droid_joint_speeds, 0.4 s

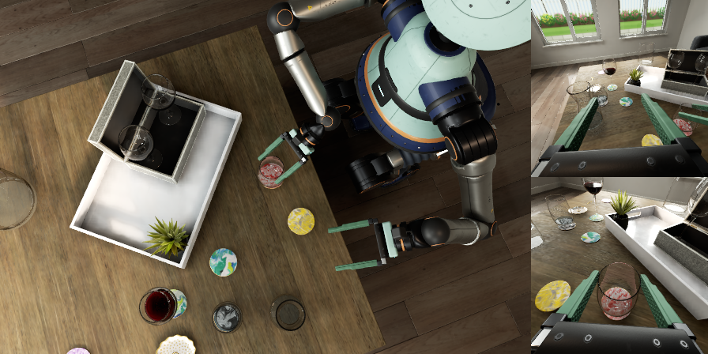R joints 85 5 -115 104 -161 76 109, 487 68 115, 81 21 -55, 25 -97 -1, 75. L joints -14 39 41 140 -119 64 2, 426 357 302, 93 -19 -31, -19 -98 2, 80. Torso joints 25. Camera 629 380 1422, -9 -22 -97, -94 34 1

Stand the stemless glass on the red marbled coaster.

[0.02, 0.01, 0.01, 0.02, 0.01, 0.01, -0.01, 0.00, 0.00, 0.00, 0.00, 0.00, 0.00, 0.00, 0.00, 0.00, 0.000]
